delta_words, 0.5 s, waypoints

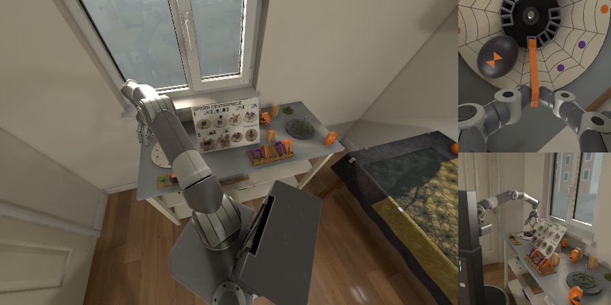R -463 706 688, 8 99 -10, -57 -4 -82, 1, tips 0 -14 174, 30 94 176, 0 10 177, -30 95 176. Base. Head -63 53. Camera 829, 0 80 60, 100 0 0

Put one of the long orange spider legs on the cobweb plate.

R right 5 down 2 near 4 ccw 3 tipleft 6 close 1t500522489i500500500m500465479r500500500 B500500500 E500500
